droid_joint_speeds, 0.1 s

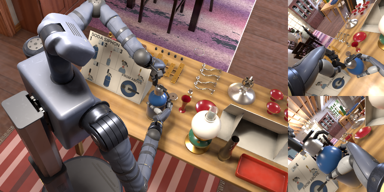R joints 3 25 -38 88 -142 -10 -110, 519 -56 143, 36 92 -13, 93 -37 1, 94, tips 15 -11 123, 21 97 125, 4 97 125, -12 96 122, -27 93 108. L joints 97 16 -106 107 55 -78 99, 514 -15 309, -1 1 -100, -100 0 1, 17, tips 17 -30 124, 24 -61 125, 5 -63 125, -10 -40 59, -21 -39 54. Torso joints 826. Base. Camera -195 -606 1392, 43 40 -81, 75 -65 8

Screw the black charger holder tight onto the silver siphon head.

[0.00, 0.00, 0.00, 0.00, 0.00, 0.00, 0.00, 0.17, 0.000, 0.000, 0.000, 0.000, 0.000, 0.000, 0.000, 0.000, 0.000, 0.000, 0.000, 0.000, 0.000, 0.000, 0.000, 0.00, 0.53, -0.04, 0.05, 0.23, 1.40, -2.06, 0.98, 0.000, 0.018, 0.010, 0.000, 0.000, 0.000, 0.000, 0.000, 0.000, 0.000, 0.000, 0.000, 0.000, 0.000, 0.000, 0.000, 0.000, 0.000, 0.00]
